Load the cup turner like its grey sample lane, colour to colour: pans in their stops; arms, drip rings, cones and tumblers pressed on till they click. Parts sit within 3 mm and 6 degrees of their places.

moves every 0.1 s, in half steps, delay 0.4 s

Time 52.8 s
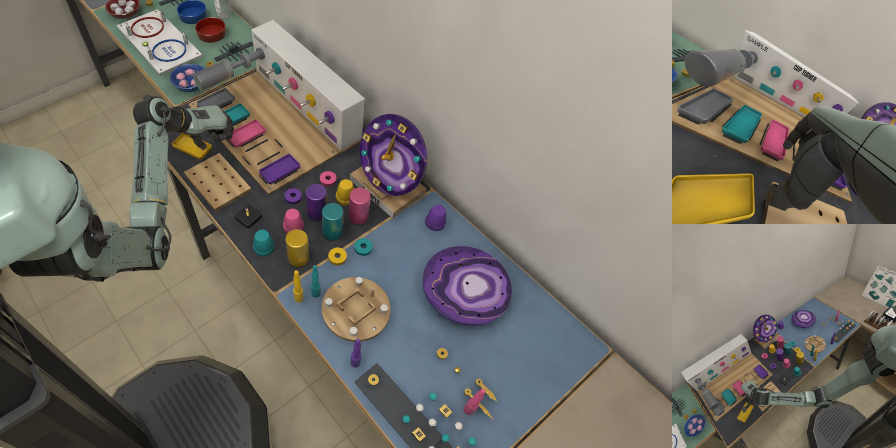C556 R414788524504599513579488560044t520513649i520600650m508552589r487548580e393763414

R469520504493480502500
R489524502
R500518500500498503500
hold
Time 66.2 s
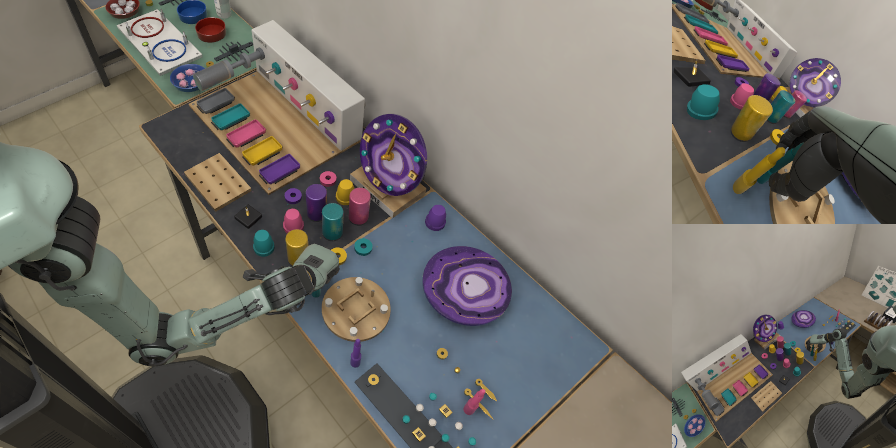C556 R492788404505599509546489588034t520530649i531583650m508583650r487549579e405777363

hold
Rt500501500i500497500m500498500
Rt500505500i500494500m500495500
Ri500494500m500495500
Rt500504500i500494500m500495500
Rt500504500i500494500m500495500
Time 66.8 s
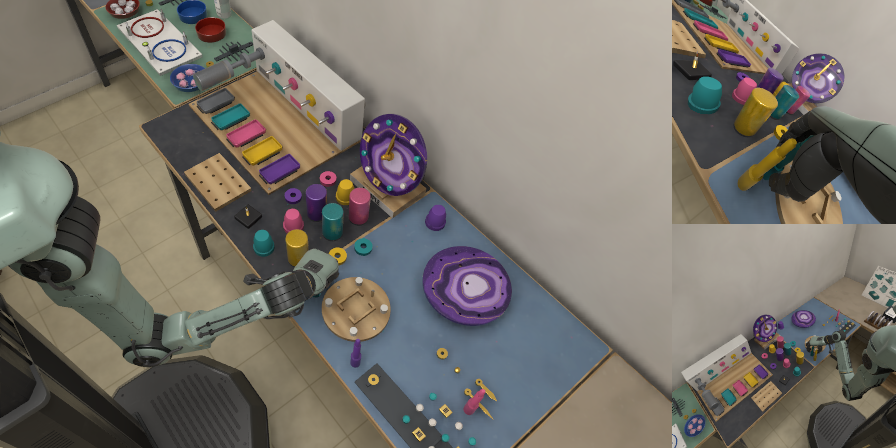C556 R492790404505599509547489587033t520530649i531582650m508583650r487549579e404777363

Rt499504500i500494500m500495500
Rt499504500i500494500m500494500
Rt500504500i500493500m500494500
Rt500504500i500493500m500494500
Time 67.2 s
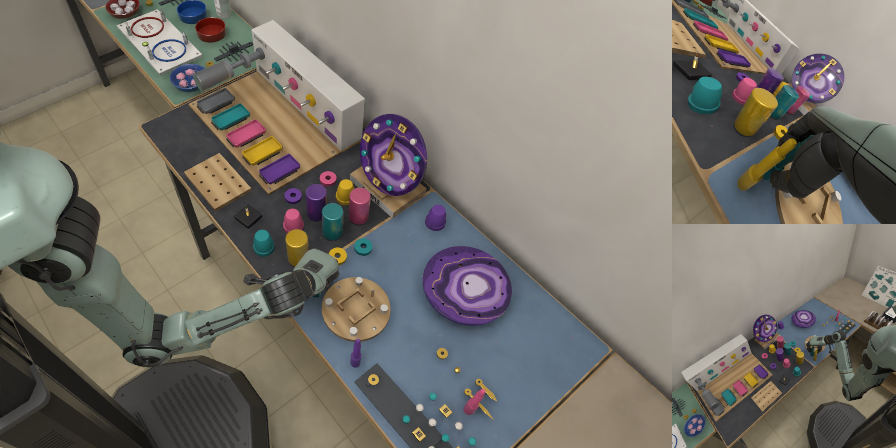C556 R492790404505599509547489587021t520535649i531574650m508576650r487549579e404777363

Rt500505500i500493499m500494499
Rt501508498i499496498m500496498r500500499
Rt502517494i498493496m500493495r500500496
R500498500t503524491i497491496m499490494
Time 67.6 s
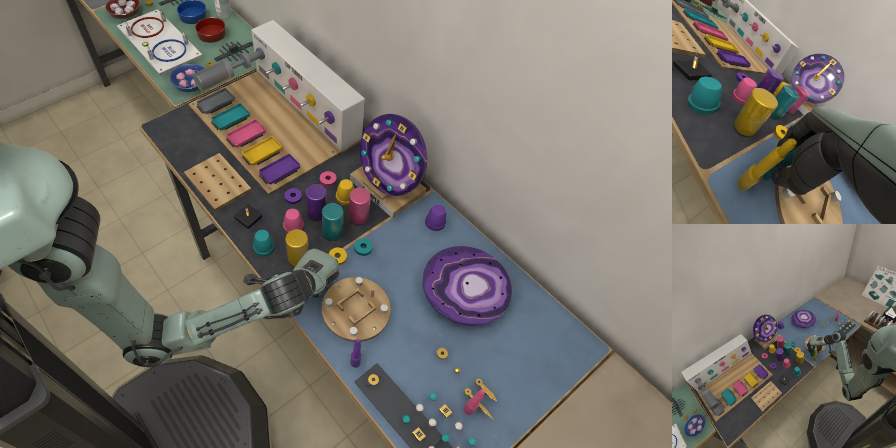C556 R492790404505599509547489587011t519539649i531568651m508570650r487549579e404777363

R500484500t502522492m499488494r500500496
R503468502498500499500i497488496m499486494r500500497
R514452511493496492500m499486493r500500497
R528440523486492485500t503520493r500501497
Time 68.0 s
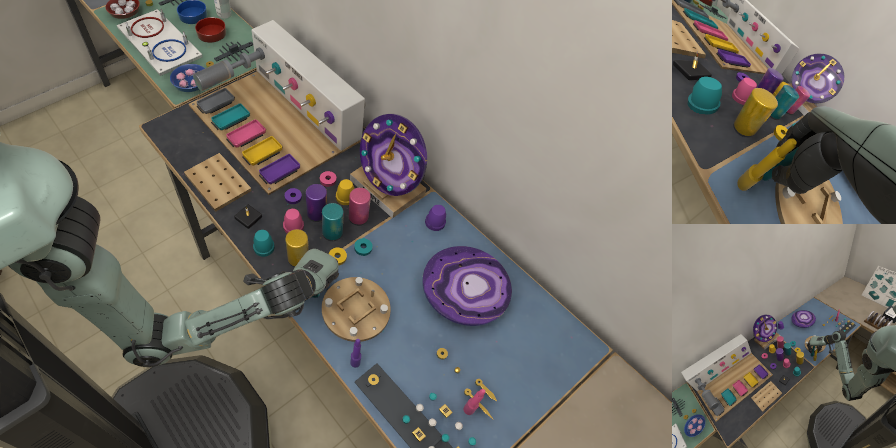C556 R492790404505599509547489587007t519542648i531566650m508570651r487549576e404777363

R538430546481486478500
R539428569478482473500r500501497
R529436589479478472500
R516446599482476471500r500501497
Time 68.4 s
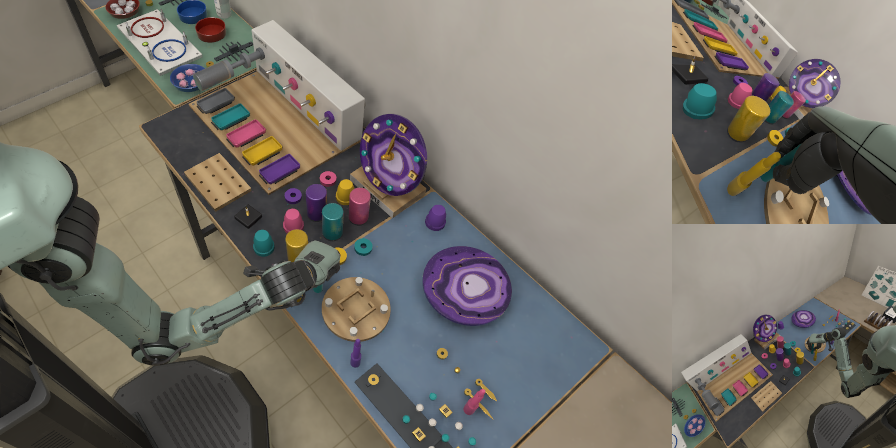C556 R495780407511599504544491589006t519543648i530566650m507570651r487549572e412776364

R503458607483474472500
R492468611486474475500
R482480611488472476500
R476488612490472477500
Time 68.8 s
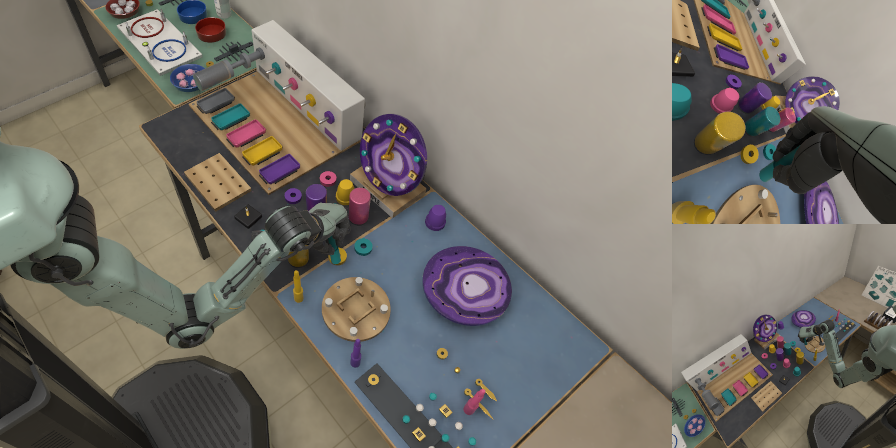C556 R503766424532594491528499596006t519543648i530566650m507569650r487550569e426772375

R470494610490472477500
R463500610491472478500
R460504607491470478500
R457508605490470480500
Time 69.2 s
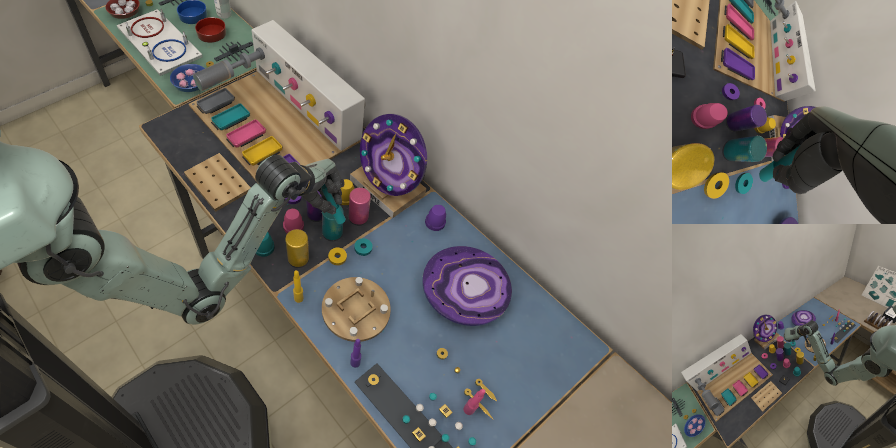C556 R501760449551586490508507599006t519543648i530566650m507569650r487551568e428769388

R451512603491470478500
R449516602494470478500
R446520599493470480500
R443522597493470480500
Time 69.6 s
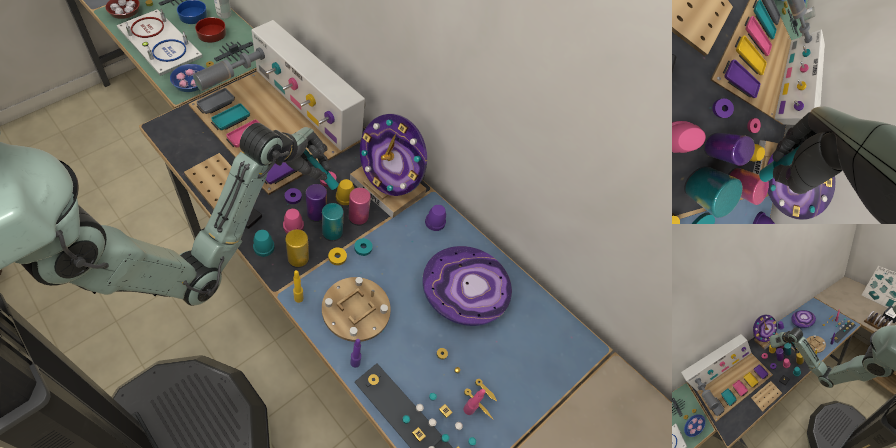C556 R493760474565576495489516598006t519543648i530566650m507569650r487551568e424767398

R439524595494470478500
R439524592495470476500
R436526589495470476500
R434528588496468475500
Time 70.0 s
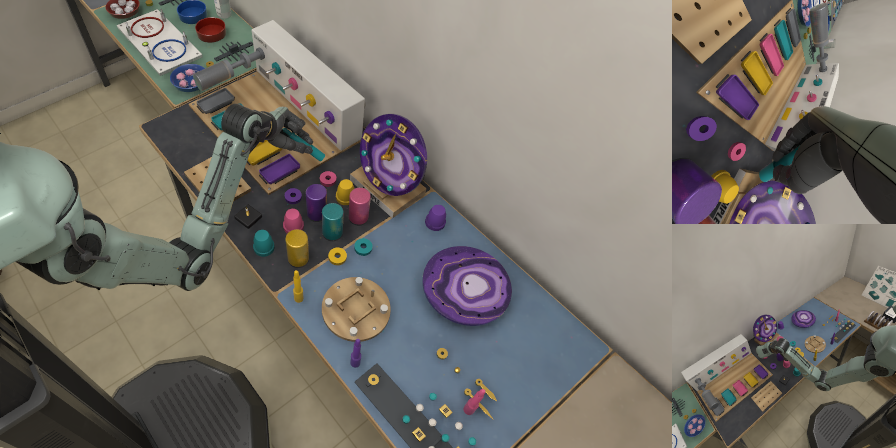C556 R483763494576565505473525593006t519543648i530566650m507569650r487551568e419766403

R433526587496468475500
R432526584496468475500
R431528583499468474500
R429528582499468474500
